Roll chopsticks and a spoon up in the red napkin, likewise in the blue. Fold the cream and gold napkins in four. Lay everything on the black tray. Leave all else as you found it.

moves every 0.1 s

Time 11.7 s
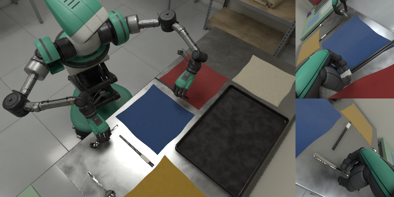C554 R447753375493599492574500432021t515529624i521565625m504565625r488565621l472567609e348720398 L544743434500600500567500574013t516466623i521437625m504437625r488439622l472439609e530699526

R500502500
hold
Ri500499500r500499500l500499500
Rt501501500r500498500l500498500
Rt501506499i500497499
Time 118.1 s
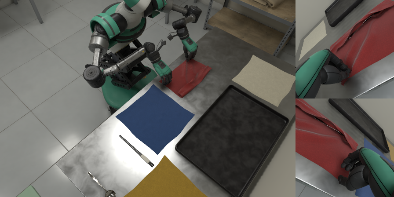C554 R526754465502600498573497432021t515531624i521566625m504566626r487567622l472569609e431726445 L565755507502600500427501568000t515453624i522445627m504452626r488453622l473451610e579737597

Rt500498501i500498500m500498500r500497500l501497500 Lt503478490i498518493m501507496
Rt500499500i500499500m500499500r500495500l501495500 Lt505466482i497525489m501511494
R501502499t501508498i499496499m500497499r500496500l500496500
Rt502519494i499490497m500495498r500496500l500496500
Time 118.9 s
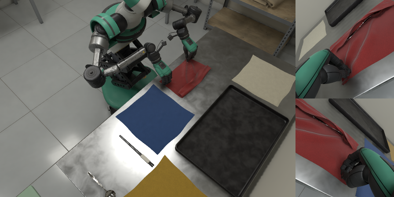C554 R526755465502600498573497432002t515542621i521559624m504560624r487561622l472563609e431726445 L565755507501600500427501568000t516451624i522446627m507453625r488453622l473451610e579737597

Rl500502500
Rt500492502i500502501
Rt500494502
hold
Rt500495501
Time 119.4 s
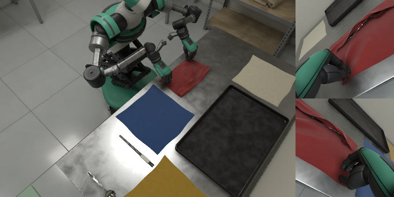C554 R526754465503600498573497432014t515533624i521562625m504562625r487562622l472564609e431726445 L565755507501600500427501568000t516451624i522446627m507453625r488453622l473451610e579737597

Rt501495501
Rt501495501
Rt501495501
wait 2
Rt500496501
hold
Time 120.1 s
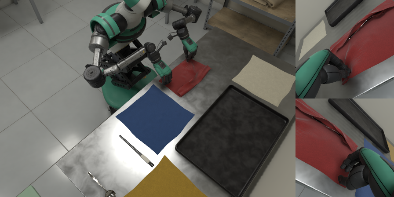C554 R526754465502600498573497432016t515531624i521562625m504562625r487562622l472564609e431726445 L565755507501600500427501568000t516451624i522446627m507453625r488453622l473451610e579737597

Rt500494501i500502500m500502500r500502500l500502500 Lt503469483
R500500500 Lt502480489i497517492m498505496r500497500l499497500
R500498500t500492501i500503500m500503500r500503500l500503500 Lt500495497i498510496m498501498l499496500
R500496500t500494500r500503500 L500501500t499511500i500499499m498491500r500490501l500492500
R500494501t500497499i500502500m500503500r500503500l500503500 Lt500509501i501503498m499494500r500495500l500496500
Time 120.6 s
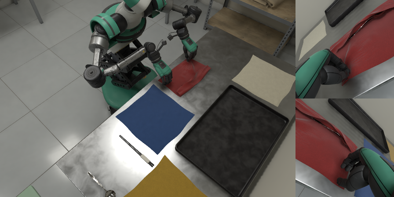C554 R526754465502600498573497432026t515524625i521565625m504565625r487565622l472567609e431725445 L565755507501600500427501568000t515452623i521445627m505452624r488449622l472447609e579737597

R500493501t500500499i500503500m500503500r500503500l500503500 L500500500t500513502i500497498m499490501r500492500l500493500
R500492501i500503500m500503500r500503500l500503500 L500499500t500509502i500500498m499493502r500498499l500497500
R499492501499500499500t500499500i500504500m500504500r500504500l500504500 L499496500t500512501i500494499m500492501r500493500l500494500
R499492501i500504500r500504500l500504500e500494499 L499495501499500500500i500497501m500496501r500497500
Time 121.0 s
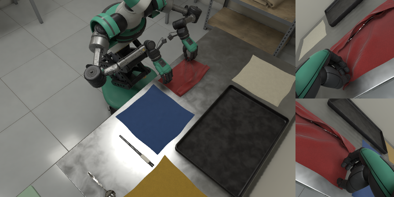C554 R526750465503600498573496432030t515524624i521569625m504569625r487570622l472571609e432724445 L565754507501600500427501568005t515463624i521443624m504443625r488442621l472441609e580737597

R499492501t500496500i500505500m500505500r500505500l500505500 L499492501499500499500t500511500i500492501m500492500r500492500l500493500
R499492502t500498500i500503500m500503500r500502500l500503500 L500490501499500499500t500503500i500497501m500497500r500497500l500496500e502493499
R499493502t500495500i500504500m500505500r500504500l500504500 L499489500499500499500t500506500i500492500m500493500r500493500l500492500
R500494502499500499500t500497500i500502500m500502500r500502500l500502500 L499489500499500499500t500502500i500497500m500497500r500497500l500496500
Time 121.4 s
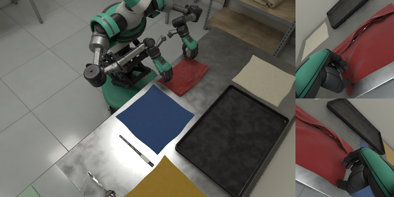C554 R526747466503600497573496432038t515520624i521574625m504574626r487574622l472576609e433722445 L564750507502600498427503568021t515472624i521436625m504436625r487435622l472433609e580735596

R500495502t500496500i500504500m500504500r500504500l500504500 L498490500499500498500t500507500i500492500m500492500r500492500l500492500
R499496501i500502500m500502500 L498492500499500498500t500502500i500498500m500498500r500498500l500498500
R499497501499500499500t500496500i500504500m500504500r500504500l500504500 L499494501499500499500t500506500i500493500m500493500r500494500l500494500
R499497501i500502500m500502500 L499495501499500499500t500502500i500498500m500498500r500498500l501498500
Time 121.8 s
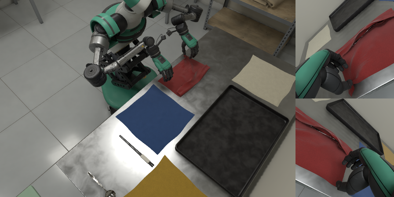C554 R526745466505600496573494432046t515516624i521577625m504578626r487578622l472581609e433722445 L564747507505600497427506568032t515477624i521429625m504429625r487429622l472427610e581734595

R500497502499500499500t500497500i500503500m500503500r500503500l500503500 L499495501499500499500t500507500i500493500m500493500r500493500l501493500
Rt500498500i500502500 L498496501499500499500t500503500i500498500m500498500r500498500l500498500
R500499501499500499500t500497500i500503500m500503500r500503500l500503500 L498497501499500499500t500507500i500493500m500493500r500493500l500493500
R499499501 L499497501499500499500t500507500i500493500m500493500r500493500l500493500
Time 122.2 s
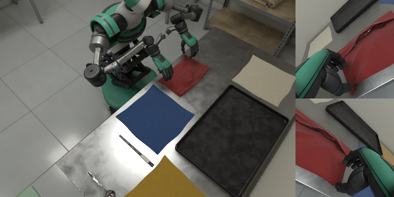C554 R526744467506600494573492432053t515513624i521581625m504581626r487581622l472584609e433722445 L563745508506600495427508568044t515482624i521424625m504424626r487423622l472421610e581733595

hold
hold
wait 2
R500500500
L500501500
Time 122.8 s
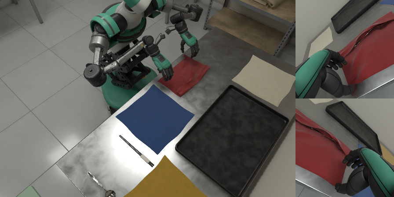C554 R525744467506600494573492432055t515512624i521582625m504582626r487583622l472585609e433722445 L563744508507600495427509568055t515488624i521418625m504418626r487417622l473415610e581733595

Re497497502 Le498497503
R500501500 Le497494506
Re495492503 L499499500e496491507
Re494491504 Le496492507
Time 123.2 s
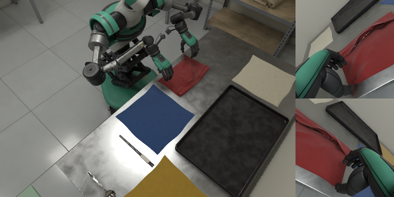C554 R525745467506600494573492432055t515512624i521582625m504582626r487583622l472585609e431720446 L563745508507600495427509568056t515488624i521418625m504418626r487417622l473415610e580731597

Re494489504 Le495490508
Re493488505 L500501500e494488510
Re493487506 Le493486511
Re493485507 Le492484511
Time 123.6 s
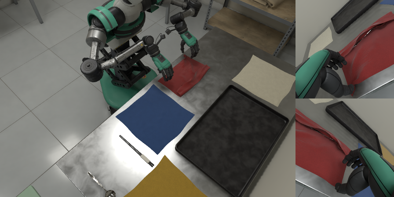C554 R526745467506600494573492432055t515512624i521582625m504582626r487583622l472585609e429714448 L563745508507600495427509568056t515488624i521418625m504418626r487417622l473415610e577726600

Re493484507 Le492483511
Re493483507 Le491482510
Re494482507 L499501499e491482509
Re494482507 L499500499e491482509
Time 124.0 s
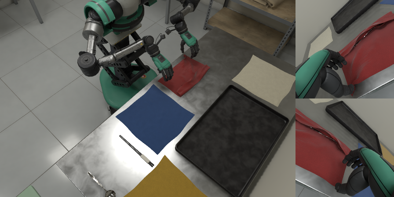C554 R525745467506600494573492432055t515512624i521582625m504582626r487583622l472585609e426707451 L563745508507600495427509568056t515488624i521418625m504418626r487417622l473415610e573718605

R500501500e495483507 Le491482508
Re496483507 Le491482508
Re496483507 Le491482507
Re496483507 Le492482506
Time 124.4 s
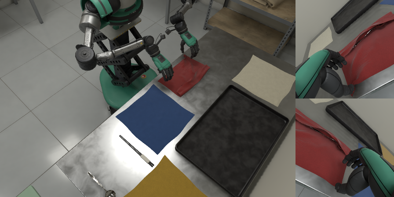C554 R526745467506600494573492432055t515512624i521582625m504582626r487583622l472585609e424699454 L563745508507600495427509568056t515488624i521418625m504418626r487417622l473415610e570710608

Re497484507 L500500499499499500500e492482505
Re497484507 Le492483505
R500499500e498483507 L500499500e492483504
Re499484507 Le492483504
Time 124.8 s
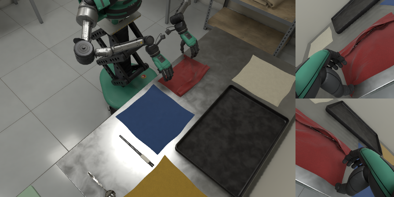C554 R525745467506600494573492433055t515512624i521582625m504582626r487583622l472585609e423692457 L563745508507600494427509567056t515488624i521418625m504418626r487417622l473415610e566702609

Re499484507 L500499500e493482503
Re499484506 Le493483502
Re500485506 Le493485502
R500499500e500488505 Le494487501
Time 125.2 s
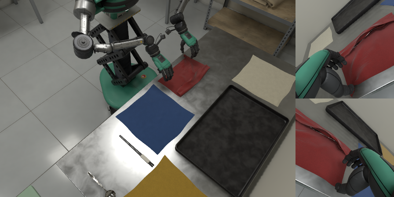C554 R525745467506600494573492433055t515512624i521582625m504582626r487583622l472585609e423685460 L563745508507600494427509568056t515488624i521418625m504418626r487417622l473415610e563695610

Re500490504 L500499500e495489501
Re500492503 Le496492501
Re500494503 Le497493501
R500499501 L499499500
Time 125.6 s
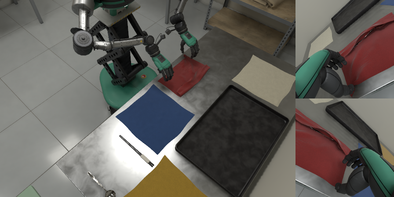C554 R525745467506600494573492433055t515512624i521582625m504582626r487583622l472585609e423682461 L563745508507600494427509568056t515488624i521418625m504418626r487417622l473415610e561691611

R500498500e500496501 L499498500e499496500
hold
hold
L500500500500500501500
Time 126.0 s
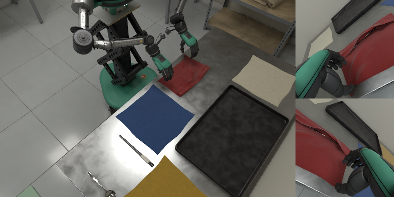C554 R525745467506600494573492433055t515512624i521582625m504582626r487583622l472585609e423681462 L563745508507600494427509568056t515488624i521418625m504418626r487417622l473415610e561690610

hold
hold
hold
R494500505496500495500t500499500i500502500m500501500r501501500l501501500 L495500505496500495500t500502500i500499500m500499500r500499500l500499500
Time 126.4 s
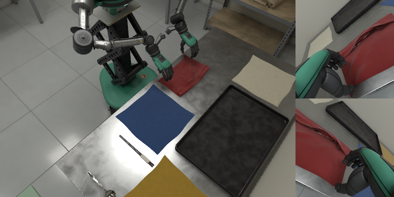C554 R525745467506600494573492433055t515512624i521582625m504582626r487583622l472585609e423681462 L563745508507600494427509568056t515488624i521418625m504418626r487417622l473415610e561690611

R488501511492500491500t500498500m500502500r501502500 L490501509492500491500i500498500m500498500r500498500l500498500
R485503514491500490500t500497500i500502500m500502500l500502500 L487502510490500490500t500503500i500498500r500498500
R486503513491500490500i500502500m500502500r500502500 L489503509491500491500i500498500m500498500r500498500l500498500
R489505510492500492500t500498500i500502500m500502500r500502500l500502500 L491505508492499492500t501502500i500498500m500498500r500498500
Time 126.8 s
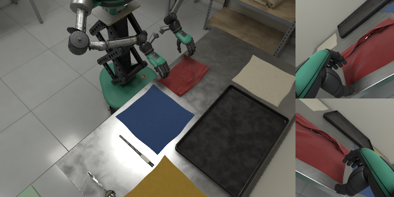C554 R521745471520596482571473435060t515509624i521584625m504584626r488585622l472588609e416684463 L559746511520596482430527566060t514491624i521416625m504416626r487415622l472412610e559693617

R491506508494500494500t500498500i500502500m500502500r500502500 L493506506494499493500t501502500i500498500m500498500r500498500l500499500
R494506506496500495500t500498500i500502500m500502500r500502500l500501500 L494506504496500495500t500502500i500498500m500498500r500498500l500499500
R496506504497500496500 L496506503497500497500
R498507503 L498507502
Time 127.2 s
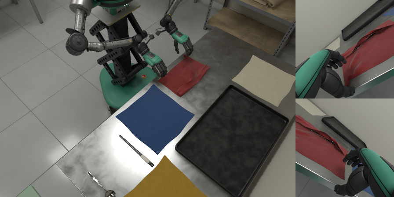C554 R518748474528593475568463437064t515507624i521587625m504587626r488587622l472589609e414687465 L557748513528593475432537563065t515493624i521413625m504413625r487413622l472411609e557696619

R499507501 L500508501
R500509500 L500509500
R500510500e504502501 L500511500
R500511500e504502501 L500512500
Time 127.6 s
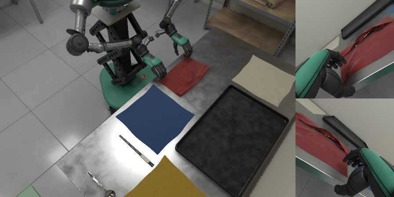C554 R518752474528593475568463437065t515507624i521587625m504587625r488587622l472589609e414689465 L557753513528593475432537563065t515493624i521413625m504413625r487413622l472412609e556698619

R500512499e504504502 L500512500
R500514500 L500513500
R500513500 L500513499e499502497
R500508500 L500508500
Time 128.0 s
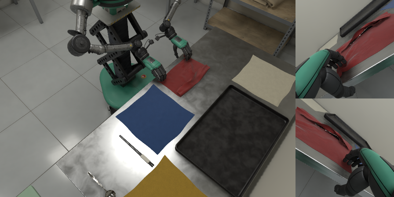C554 R518757474528593475568463437065t515507624i521587625m504587625r488587622l472589609e415691466 L557758513528593475432537563065t515493624i521413625m504413625r487413622l472412609e555699618

R500503500 L500502500
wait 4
Rm501499500
L500500500
R500501500 L500502500
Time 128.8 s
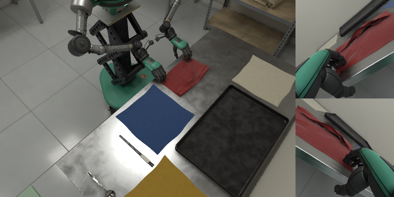C554 R518759474528593475568462437065t515507624i521587625m504588625r488587622l472589609e415691467 L557759513528593475432537563065t515493624i521413625m504413625r487413622l472412609e555699618

R500502500499500500500t500502500i500499500m500499500r500496500l500496500 L500502501499500499500t500497500i500501500m500501500r500504500l500503500
R499502501498500498500t501508500i500496500m500498500r500494500l500494500 L499502502498500498500t500492500i500503500m500502500r500506500l500505500
R498502502498500497500t500501500i500499500m499500500r500497500l500498500 L498502502497500497500t500499500i499500500m501500500r500503500l500501499
R497502502498500497500t501510500i499494500m500496500r500497500l500498500 L497502502497500497500t500491500i500505500m500504500r500503500l500500498
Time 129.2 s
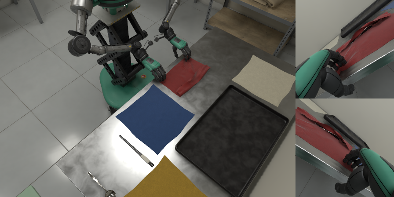C554 R518759474531591472567458439061t515511624i521586625m504587625r488583622l472585610e415692467 L556760513531591472434542562060t515489624i521414625m504413625r487417622l473418611e554700619

R497501502497500497500t500501500i500498500m500498500r500499500l501500500 L497501502497500497500t500499500i500502500m500502500r500501500l499494498
R498501502497500497500i500497500m500495500 L498501502497500497500t500501500i500504500m500505500l499497498
R498501502497500497500t499499500i500496500m500495500r500499500l500499500 L498501502497500497500t500501500i500504500m500505500r500501500l500501499
R498501502497500497500t500501500i500499500m500499500r500498500l500497500 L498501502497500497500t500499500i500501500m500501500r500502500l500504500
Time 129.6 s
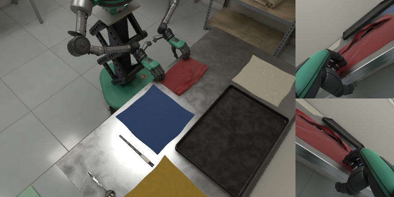C554 R517759475535588468565452441054t515513625i521582625m504583625r488581622l473583610e414693468 L555760514535588468436548560054t515487624i521419626m504417626r487419622l473416609e552702620

R498501502497500497500t500511499i500495500m500498500r500497500l500497500 L498501502497500497500t501488499i500505500m500502500r500503500l500504500
R498501502497500497500t500501500i500498500m500497500l500500499 L498500502497499497500t500499500i500502500m500503500
R498500501497500497500t500501500i500495500m500495500r500497500l500498500 L498500502497499497500t500499500i500505500m500505500r500503500l500503500
R498501502497500497500i500496500m500495500 L498501502497500497500m500505500
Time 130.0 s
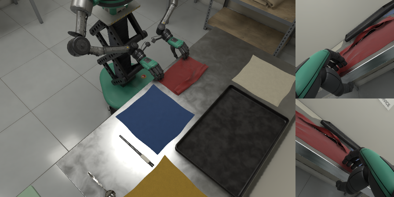C554 R516759476539585464562447443047t515517624i521579625m504580625r488578622l473580609e414695469 L555760515540584464438554557047t515483624i521422626m504420626r487422622l472420609e551703620

R498501502497500497500t500502500i500495500m500495500r500497500l500496500 L498500502497500497500t500498500i500504500m500506500r500503500l500503500
R498501502497500497500t500505500i500497500m500498500r500496500l500496500 L498500503497500497500t500495500m500502500r500504500l500504500
R498501502497500497500t501514498i500493499m500496499r500496500l500496500 L498501502497500497500t501486498i500508499m500504499r500505500l500505500
R498501502497500497500t500502500i500496500m500495500l500498500 L498501502497500497500t500498500i500503500m500504500r500502500l500502500
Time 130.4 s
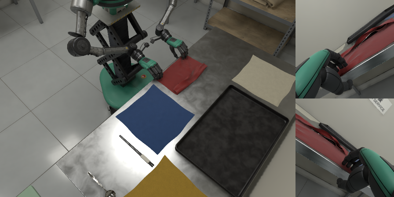C554 R515759476543581460560441446035t516526624i521575625m504576625r488574622l473576609e413696470 L554760516543581460441559555034t516474623i521426625m504424625r487427622l472425609e550704621

R498500502498500496500t500499500i500495500m500495500r500498500l500498500 L497500502497500497500t500495499i500506499m500504499r500505500l500505500
R498500502498500497500t500498500i500499500m500499500r500497500l500497500 L497500502497500497500t499504501i500502500m500502500r500501500l500501500
R498501502497500497500t501511498i500495499m500498499r500497500l500497500 L498500502497500497500t500501501i500501500m500501500r500503500l500503500
R498501502497500497500t500500501i500497500m500497500 L498500502497500496500t500492499i500505500m500503500r500503500l500503500
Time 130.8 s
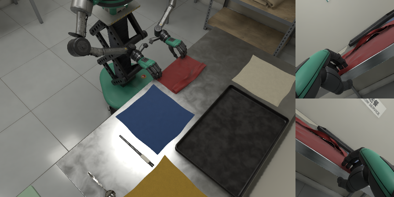C554 R515759477547577457557436448029t516529623i521572625m504573625r488570622l473572609e413698471 L553760516547577457444564552033t515476624i521429625m504427625r487430622l472428609e549705622

R498500501497501497500t499500501i500496500m500495500r500497500l500497500e503501501 L498500502497500496500t500499500i500502500m500502500l500502500
R498500501497501497500t499497501i500496500l500498500 L497500502497500497500t499500500i500503500m500505500r500501500
R498500502497500497500t500502500i500495500m500495500r499497500l500497500 L498500502497500497500t500501501i500504500m500505500r500502500l500502500
R497500502497500497500t500504499i500498500m500499500r499497500l500496500 L498500502497499497500m500505500
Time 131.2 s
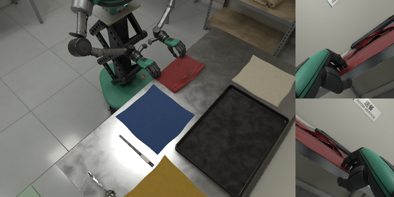C554 R514759478551572453553431451027t515527624i521569626m504569626r487567622l472569609e413699472 L552760517551572453447569549026t515473624i521433626m504432625r487433622l472431609e548706622

R498500502498500497500t501515496i500493498m500496499r500497500 L498500502498499498500t501492498i500505499m500502499r500504500l500505500e501501498
Rt500501500i500498500m500499500r500499500l500499500 L499500501499500499500t500499500i500501500m500502500r500501500l500501500
Rt501507498i500494499m500497499r500497500l500497500 Lr500499500
Rt499493502i500499500m500498500r500501500l500501500
Rt500501500i500497500r500498500l500498500 Li500501500
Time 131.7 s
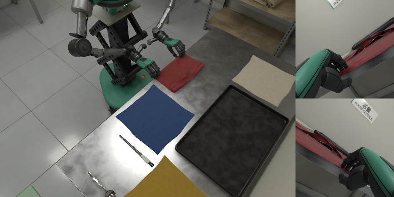C554 R513759478552571452552429452019t515533623i521566625m504567625r487565622l472566609e413700472 L552760518552570452448571548023t515472624i521434626m504433626r487434622l472432609e548707621

Rt499494501i500499500r500502500l500502500
Rt500498501i499500500m500500501r500498500l500499500 L500500500t500498500i500502500r500505500l501504500
R500500500t500504499i500497499m500498499r500497500l500497500 L500499501t501491498i500505499m500503499r500506500l501505500
R500499500t500500501i500497500m500497500l500497500 Lt500496500i500505500m500505500r500504500l500503500
R499498500t500501501i500495500m500494500 L500498501t500494498i500505498m500503499r500503500l500503500
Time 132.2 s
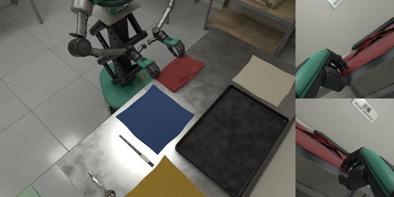C554 R513758478552571452552429452018t515533624i521565625m504566625r487562622l472564609e413699472 L552759518552570452448571548015t516466624i521437625m504436625r487438622l473437609e548706622

R499498501t500502501r500497499l500498500 L499498501t499502501i500502500m500502500
R499498501i500495500m500494500 L499498500i500501500r500503500l500503500
R499498501t501508498i500495499m500497499r500496500l500495500 L499498500t501492498i500505499m500503499r500503500l500503500
R499498501t500502500i500498500m500496499r500498500l500497500 L499497501t502479492i499512496m500506498r500503500
